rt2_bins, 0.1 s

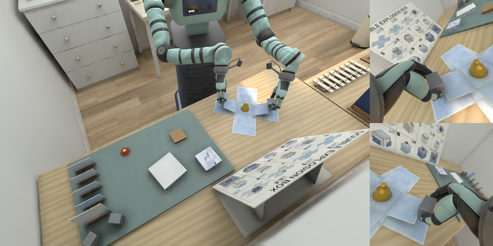R 568 19 63, 13 16 -98, 87 -50 3, 34, tips 11 14 104, 17 61 105, 3 61 105. L 653 223 63, -3 -20 -98, -95 30 -3, 34, tips 12 -15 104, 18 -62 105, 3 -63 105. Base. Camera 1186 -221 740, -60 4 -80, 15 99 -7

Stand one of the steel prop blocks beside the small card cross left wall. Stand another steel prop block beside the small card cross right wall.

0 128 129 130 132 126 130 194 128 128 128 128 128 128 128 128 128 128 128 130 123 129 126 193 128 127 127 128 128 128 128 128 128 128 128 128
